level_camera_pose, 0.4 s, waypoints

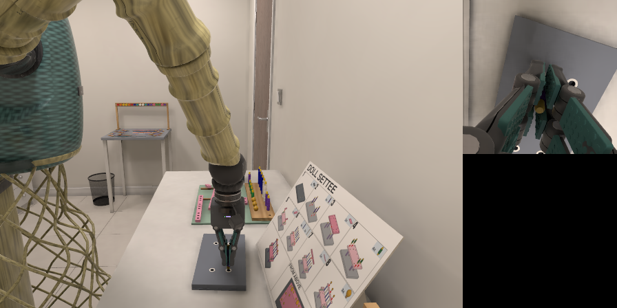R -6 431 669, 1 100 0, -100 1 2, 4. Base. Camera 493, 0 25 97, 100 0 0
R498608417501600500400501502004 B500500500

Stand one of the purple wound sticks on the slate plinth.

R498610417501600500400501502000
